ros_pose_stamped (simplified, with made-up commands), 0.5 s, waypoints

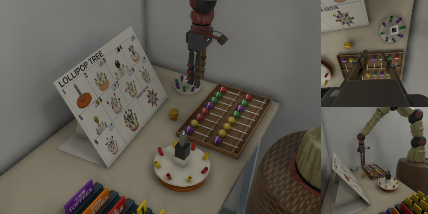R 564 -202 121, 1 -1 -100, 16 -99 1, 44. Base. Camera -51 712 788, 53 -61 -59, -76 -65 0
pose: {position: {x: 0.5645, y: -0.2017, z: 0.1213}, orientation: {x: 0.997, y: 0.079, z: 0.003, w: 0.004}}
gripper: {position: 0.0442}
base: {forward: 0.0000, left: 0.0000, turn_left: 0.000}

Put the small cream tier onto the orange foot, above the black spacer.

pose: {position: {x: 0.6575, y: -0.2826, z: 0.0951}, orientation: {x: 0.983, y: 0.182, z: 0.000, w: 0.001}}
gripper: {position: 0.0399}
base: {forward: 0.0000, left: 0.0002, turn_left: 0.000}
